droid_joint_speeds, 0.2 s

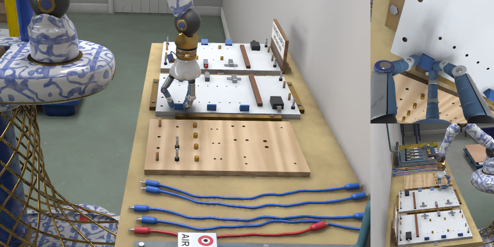R joints -3 39 -14 119 21 26 -27, 446 -58 36, -2 0 -100, 100 0 -2, 19, tips 0 -35 146, 7 6 146, -6 6 145. Torso joints 586. Base. Camera 427 -1410 681, 2 88 -47, 100 -1 2

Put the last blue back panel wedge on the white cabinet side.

[0.00, 0.01, 0.00, 0.00, 0.00, 0.00, 0.00, 0.85, 0.000, -0.014, 0.002, 0.004, 0.006, 0.002, -0.003, 0.006, 0.002, 0.001, 0.000, 0.000, 0.00]
